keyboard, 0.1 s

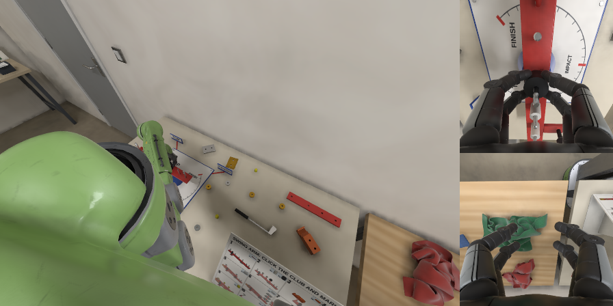R 513 625 -285, 0 100 0, -86 0 51, 60, tips 18 -38 146, 18 38 146, -18 38 146, -18 -38 146. L -318 732 478, 0 100 0, -53 0 -85, 14, tips 18 14 145, 18 -15 145, -18 -15 145, -18 15 145. Base. Camera 868, 0 79 61, 100 0 0

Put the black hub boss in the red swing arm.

L> index 0 -1 -1 middle 0 -1 -1 ring 0 1 -1
